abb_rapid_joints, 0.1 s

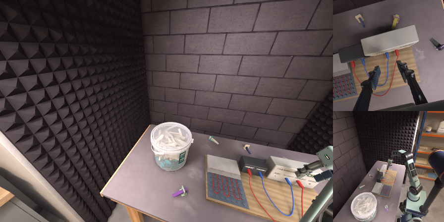R joints 31 25 -19 94 22 54 -59, 443 -365 180, 23 -2 -97, -1 -100 1, 55. Torso joints 396. Base. Camera 8 159 658, 84 23 -49, 26 -96 0
MoveAbsJ [31.4,24.7,-19.3,94.3,21.5,54.3,-59.4], vmax, fine, tool0;
g_MoveTo 54.7;
Set_torso [395.5];
Set_base [0.0,0.0,0.0];

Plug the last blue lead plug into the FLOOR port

MoveAbsJ [31.7,21.8,-20.0,92.8,20.0,58.7,-58.7], vmax, fine, tool0;
g_MoveTo 60.0;
